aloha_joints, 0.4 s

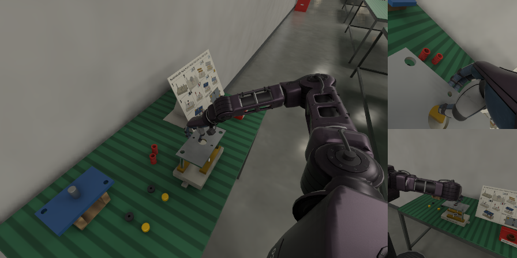R joints 78 90 -99 115 55 -43 45, 423 -381 945, -3 0 -100, 100 -6 -3, 32, tips 13 17 105, 20 61 105, 5 61 105, -9 36 47, -18 35 42. Torso joints 715. Base. Camera 226 103 1493, 28 -67 -69, -90 -43 5
[1.369, 1.565, -1.736, 2.007, 0.953, -0.742, 0.785, 0.39, 0.013, 0.017, 0.105, 0.020, 0.061, 0.105, 0.005, 0.061, 0.105, -0.009, 0.036, 0.047, -0.018, 0.035, 0.042, 0.715, 0.000, 0.000, 0.000]

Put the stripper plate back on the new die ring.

[1.343, 1.555, -1.752, 1.982, 0.933, -0.693, 0.803, 0.21, 0.017, 0.056, 0.087, 0.018, 0.042, 0.099, 0.004, 0.042, 0.098, -0.009, 0.035, 0.047, -0.018, 0.035, 0.042, 0.715, 0.000, 0.000, 0.000]
